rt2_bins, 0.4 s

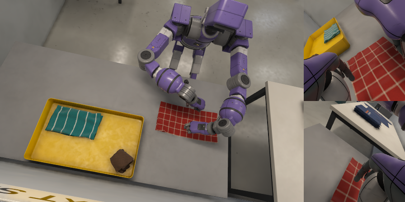R 525 9 888, 0 0 -100, 0 100 0, 40, tips 15 9 124, 15 85 125, 6 43 74, -10 40 66. L 664 9 888, 0 0 -100, 0 100 0, 40, tips 15 -9 124, 15 -85 126, 6 -43 74, -10 -40 66. Base. Camera 944 -300 1882, -37 5 -93, -17 98 12

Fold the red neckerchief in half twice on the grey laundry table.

0 130 128 114 128 128 128 148 128 128 128 128 128 128 128 128 128 128 128 128 129 127 114 128 128 128 147 128 128 128 128 128 128 128 128 128 128 128 128 128 128 128
